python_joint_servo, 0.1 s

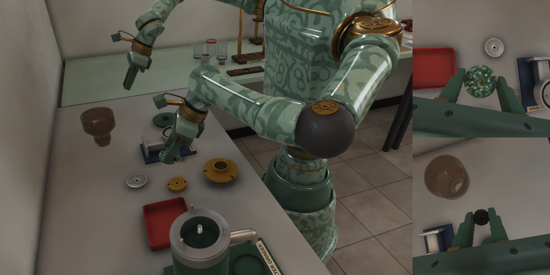R joints 115 43 -120 101 -125 64 -132, 595 -231 173, 47 1 -88, 1 -100 -1, 24. L joints 86 43 -89 115 -152 86 37, 527 141 136, 47 -12 -87, -25 -97 0, 53. Torso joints 313. Base. Camera 614 769 604, -24 -79 -56, -96 29 -1
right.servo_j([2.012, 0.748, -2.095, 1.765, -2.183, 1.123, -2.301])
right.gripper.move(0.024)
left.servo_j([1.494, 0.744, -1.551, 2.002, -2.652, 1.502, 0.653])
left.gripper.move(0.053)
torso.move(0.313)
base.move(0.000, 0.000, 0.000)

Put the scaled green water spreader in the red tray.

right.gripper.move(0.019)
left.servo_j([1.470, 0.844, -1.530, 1.979, -2.638, 1.470, 0.646])
left.gripper.move(0.045)
